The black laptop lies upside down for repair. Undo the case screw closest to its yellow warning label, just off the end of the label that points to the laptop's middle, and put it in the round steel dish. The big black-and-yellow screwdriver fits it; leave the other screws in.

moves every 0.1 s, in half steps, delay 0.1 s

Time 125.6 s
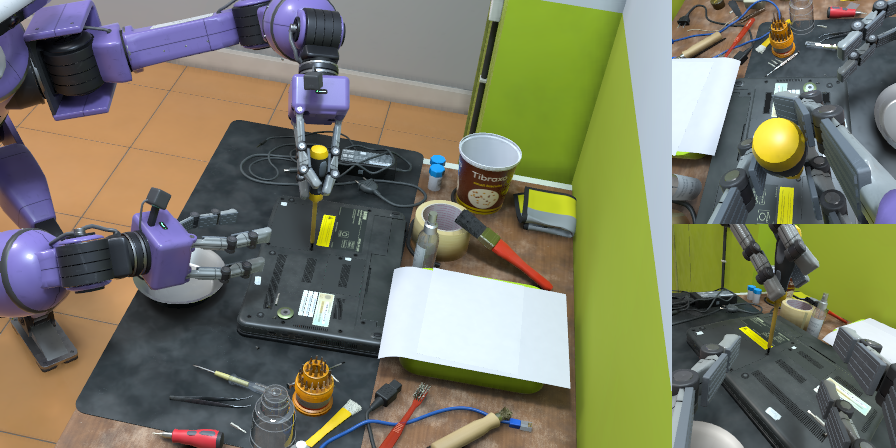C538 R478720522581517556556500417080e356744518 L506708543511568428401498483023e475699661

L511514503501420502500e499486484
L511512503501420502500
L510512505501420502500
L510510505500418500500
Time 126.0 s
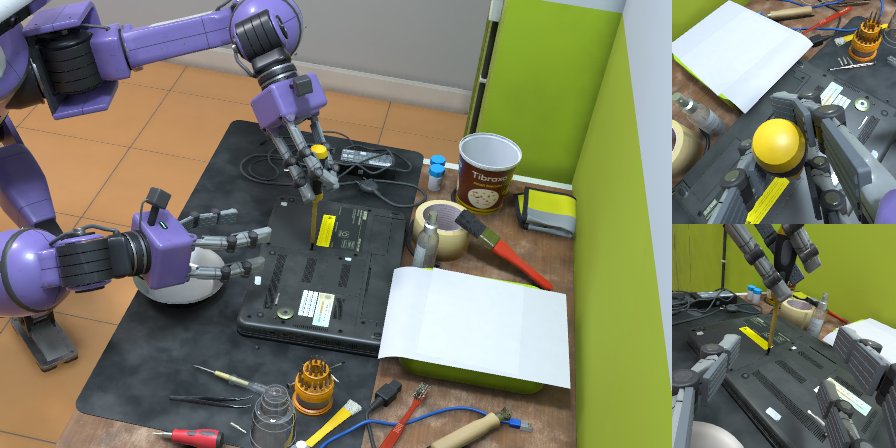C538 R478721522581517555556500417080e356744518 L508709544554568451434497425023e475696654

L508510506500418500500
L506510506500422500500
L505510509500426500500
L502510508500434500500
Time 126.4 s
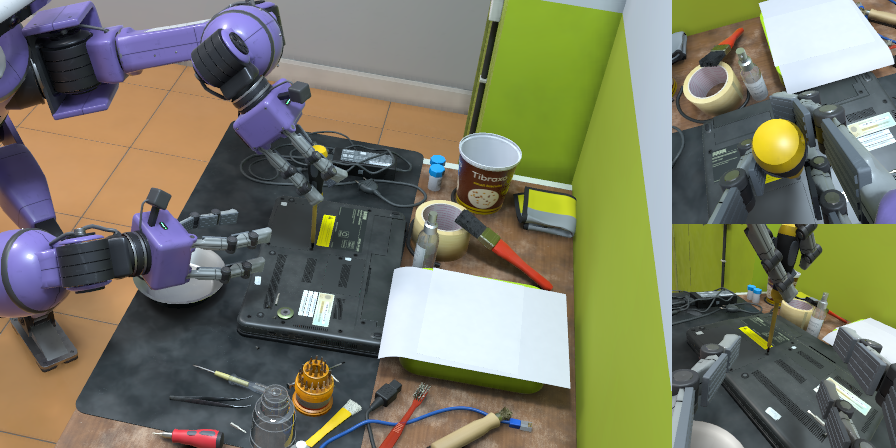C538 R478721522582517555556500417080e356744518 L509709546572569488487497401023e474692633

L502510506502444499500
L502510506502454499500
L502510506500464500500
L503510503500476500500e487488473
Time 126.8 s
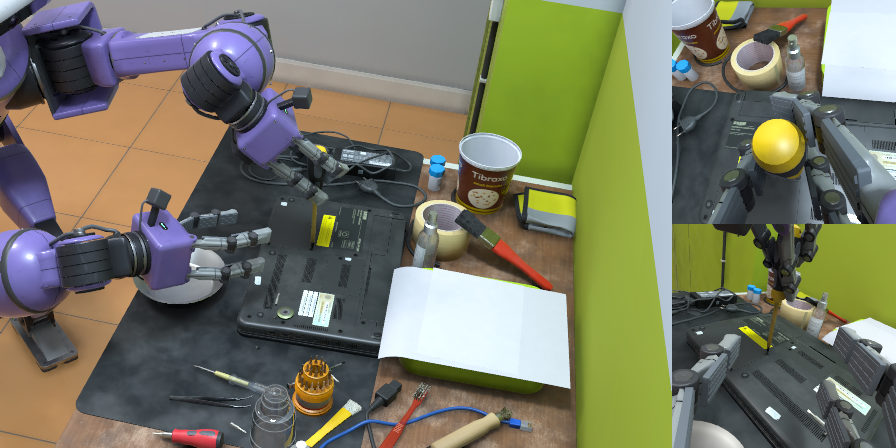C538 R478721522582517555556500417080e356744518 L509709547571569514522497403023e470691619

L503510501502486499500e488482483
L503504501e494488494
L503498501e497494499
L504496501500506500500e501494510
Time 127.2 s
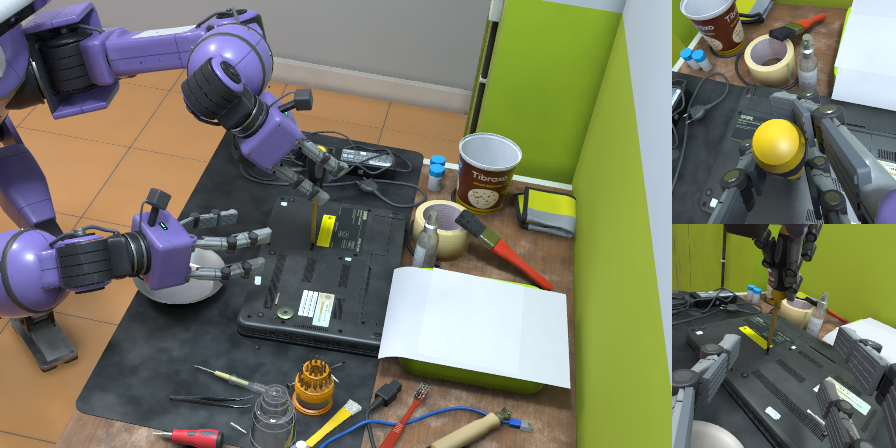C538 R478721522582517555556500417080e356744518 L509709547570569519528498404023e468688617

L501496497500516500500e507500521
L499498496500532500500
L500500494500550500500
L501500491498570501500
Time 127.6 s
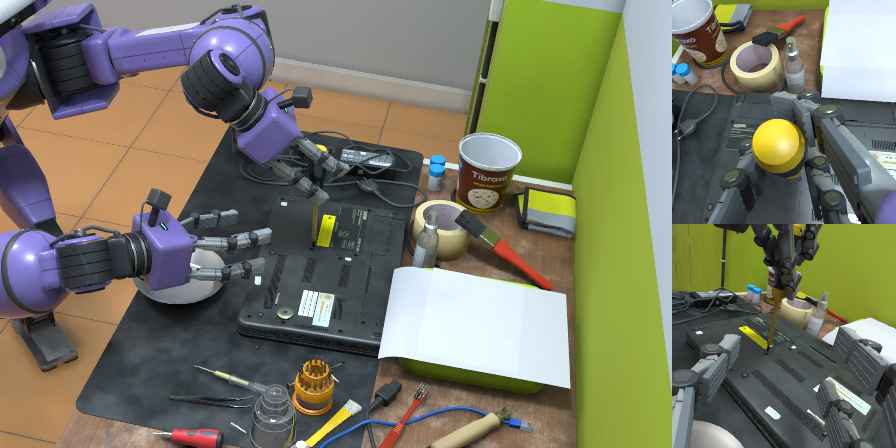C538 R478721522581517555556500417080e356745517 L509708546573568502504498400023e471689626

L499500490499584503500
L496500489501598502500
L494500489501606502500
L493500492499602503500
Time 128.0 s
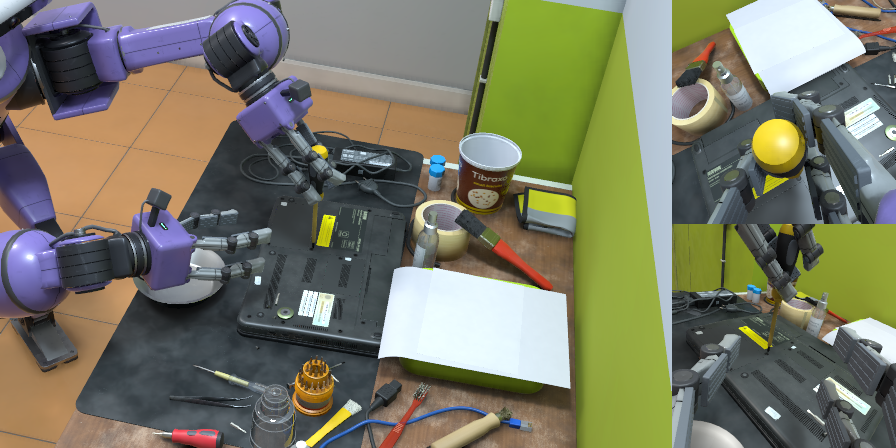C538 R478721522582517555556500417080e356745517 L509709544560569460445499416023e475694645

L491498492499594503500
L490498495498590501500
L491498497498588501500
L491498499498588501500
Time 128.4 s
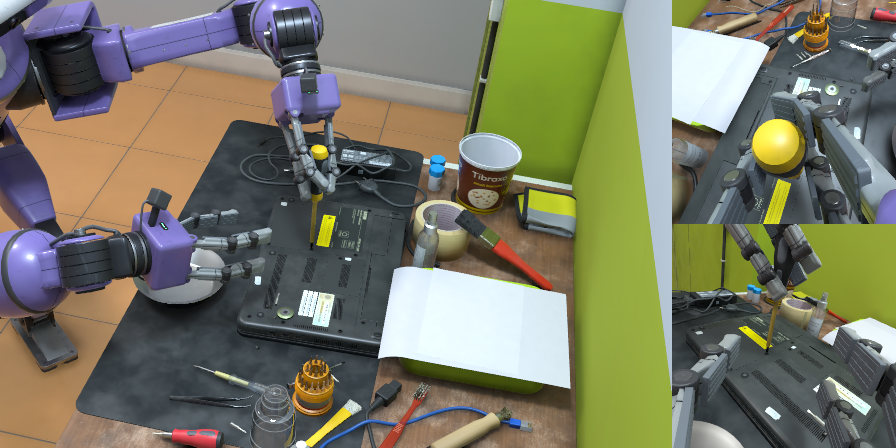C538 R478721522582517555556500417080e356745517 L506708543512569429402498482023e475699660

L491498499498588501500
L491498499498586501500
L491500499500574500500e501496399
L491500499500556500500e496486403
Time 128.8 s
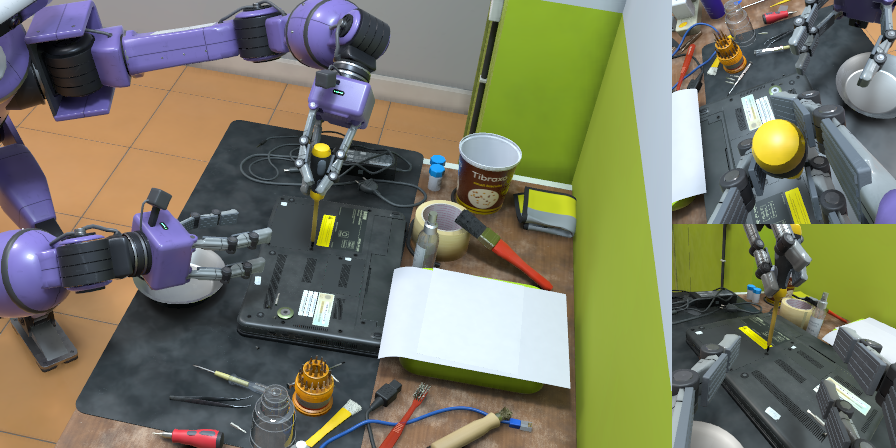C538 R478721522582517555556500417080e356745517 L505708543471569433408498538023e477700649

L492498501500538500500
L496500501502522499500
L498504501502510499500
L498508501
